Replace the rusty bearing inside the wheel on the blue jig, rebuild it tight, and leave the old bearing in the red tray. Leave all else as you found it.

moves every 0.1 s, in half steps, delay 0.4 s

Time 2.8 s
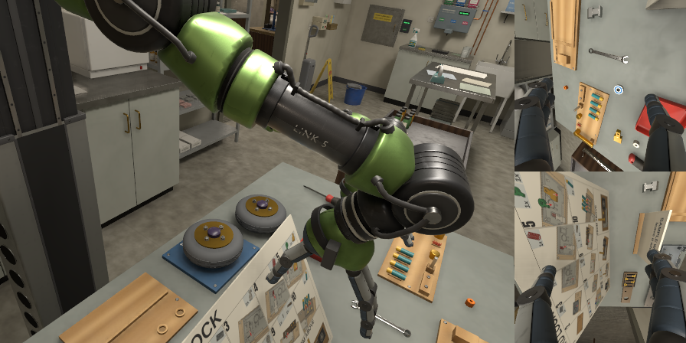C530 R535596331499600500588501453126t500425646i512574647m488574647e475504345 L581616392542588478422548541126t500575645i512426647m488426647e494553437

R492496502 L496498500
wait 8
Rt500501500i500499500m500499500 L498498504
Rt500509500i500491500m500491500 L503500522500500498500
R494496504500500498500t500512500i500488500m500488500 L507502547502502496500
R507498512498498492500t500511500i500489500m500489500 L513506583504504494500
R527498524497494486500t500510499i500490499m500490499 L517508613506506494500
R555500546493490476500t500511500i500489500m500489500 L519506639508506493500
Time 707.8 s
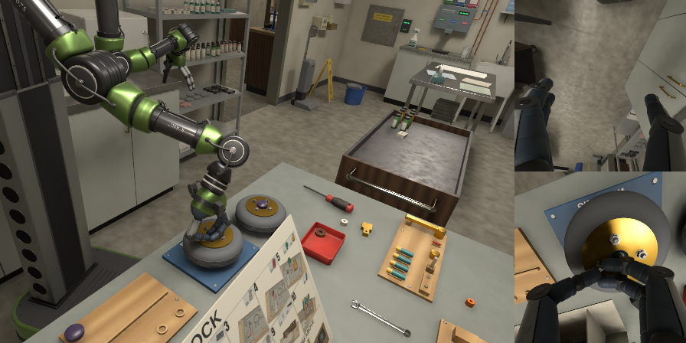C530 R488641406505600499578497563000t500492627i512510631m488503628e419554432 L424612626507599512408501540126t500575645i512426647m488426647e382577548

R491502501513648500500
R491502501512648502500
R492502504511650504500
R494502504511650504500
R494502506510650503500
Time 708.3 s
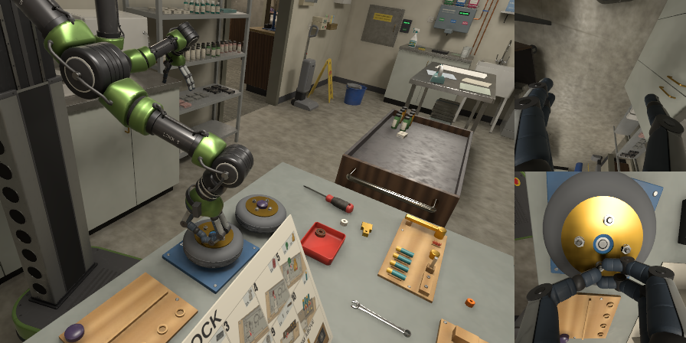C530 R486642406507600497591492459000t500493627i512511631m488502627e422549424 L424612626507599512408501540126t500575645i512426647m488426647e382577549

R496502505508650502500t500508496
R496502505506650502500
R498502506504650499500
R498502506501650498500
R501502504501648498500
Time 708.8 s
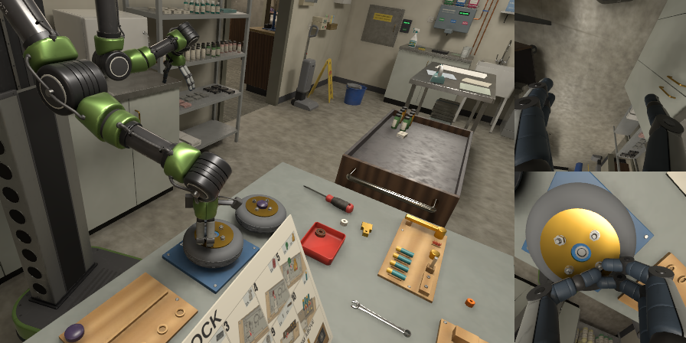C530 R485642407501600498506498400000t500492627i512510631m488502627e409560422 L424612626507599512408501540126t500575645i512426647m488426647e382577549

R501502503499640497500
R502502501499630496500
R502502501497598495500
R500502500497558495500
Rt500508496i500487491
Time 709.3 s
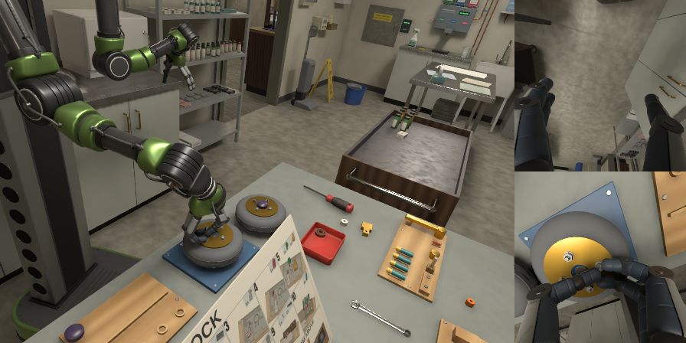C530 R485642408498600500414498449000t500492628i512510631m488502627e392570430 L424612626506599512408501540126t500575645i512426647m488426647e382577549

hold
hold
hold
R496500499500498500500t500506497i500490494m500498499
R496500499500496500500t500502500i500497499m500499500
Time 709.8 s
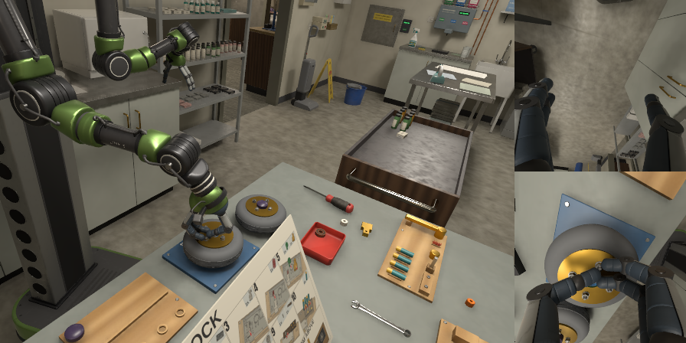C530 R486642408500600500401500512000t500492628i512510631m488501627e387573435 L424612626507599512408501540126t500575645i512426647m488426647e382577548

R496496499500488500500t500499500i500501500m500501500
R494492498500476500500t500497500i500503500m500503500
R492490498500444500500t500496500i500504500m500504500
R492488498500412500500t500495500i500505500m500506500
R495492496501388498500t500492501i500505500m500511502
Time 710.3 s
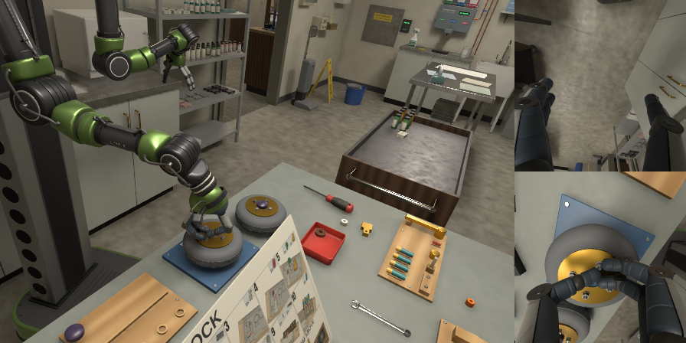C530 R486641409500600500401500511000t500492628i512510631m488502627e387573435 L424612626507599512408501540126t500575645i512426647m488426647e382577548

R496500494501378498500t500494501m500510503
R497508495501376498500m500508503
R497510495501382498500m500505502
R499506496503416499500
hold
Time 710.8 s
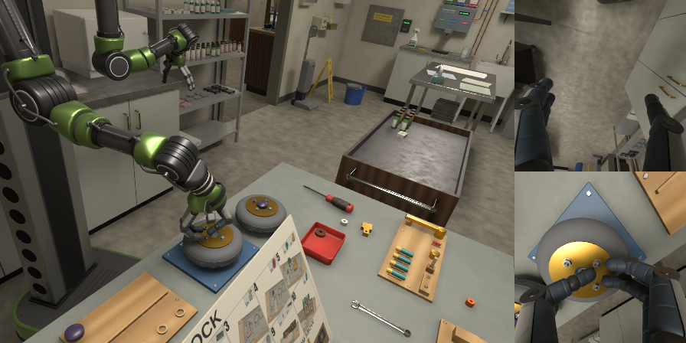C530 R485640408499600500409499459011t500484629i512516631m488510628e389572432 L424612626507599512408501540126t500575645i512426647m488426647e382577549

hold
hold
hold
hold
Rt500505500i500494499m500495500
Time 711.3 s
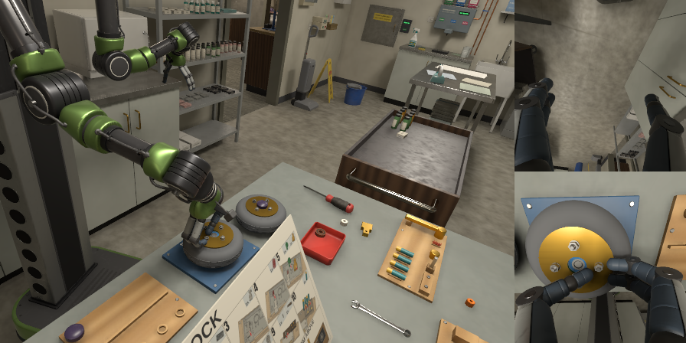C530 R485642408500600500452500413017t500482629i512517631m488516631e399566426 L424612626506599512408501540126t500575645i512426647m488426647e382577549

hold
Rm500495500
Rt500505500i500495500m500495500
Rt500505500i500495500m500495500
Rt500502500m500495500
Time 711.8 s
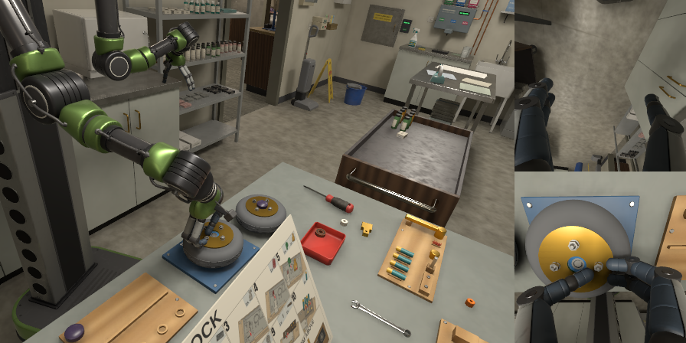C530 R485642407499600500452500412013t500484629i512515631m488515631e399566425 L424612626507599512408501540126t500575645i512426647m488426647e382577548

Rt500499500i500501500m500495500
Rt500503498i500498498m500499499
Rt500505497i500497498m500499498
Rt500505498
R497500501498524499500t500503499
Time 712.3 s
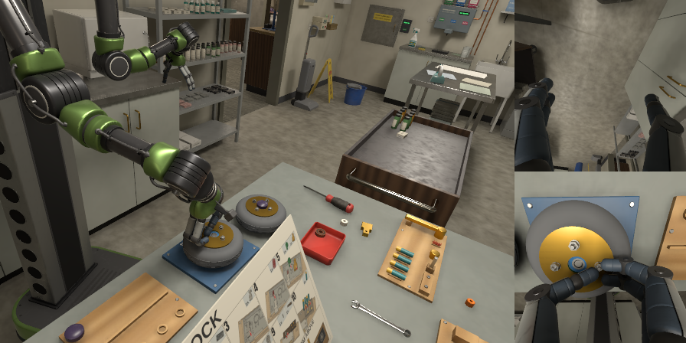C530 R485642407499600500452500413002t500489630i512509631m488508631e399566425 L424612626507599512408501540126t500575645i512426647m488426647e382577548

R499500504498570499500
R499500504498612499500t500502499i500496498
R501500504501634498500m500499500
R503500505501618498500t500503499i500495498
R503500503501576496500t500504498
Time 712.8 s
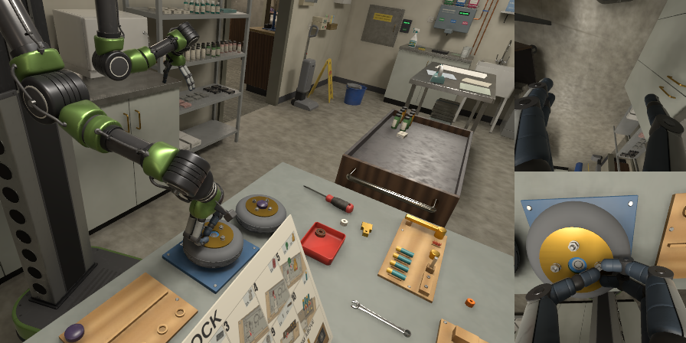C530 R485642408499600500446499416000t500491628i512510630m488506629e399566426 L424612626507599512408501540126t500575645i512426647m488426647e382577548

R502500501t500505498m500499500
Rt500505497i500494497m500498499
Rt500506497i500493496
Rm500498499
Rt500505497i500494497
